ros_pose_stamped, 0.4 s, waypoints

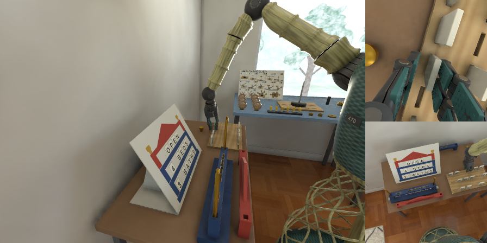R 615 -482 36, -17 -14 -98, -98 16 15, 29. Camera 670 581 515, 13 -91 -39, -99 -13 -2
pose: {position: {x: 0.6150, y: -0.4821, z: 0.0361}, orientation: {x: 0.650, y: -0.752, z: -0.003, w: 0.111}}
gripper: {position: 0.0292}

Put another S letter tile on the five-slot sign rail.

pose: {position: {x: 0.6152, y: -0.4821, z: 0.0364}, orientation: {x: 0.650, y: -0.752, z: -0.002, w: 0.110}}
gripper: {position: 0.0012}
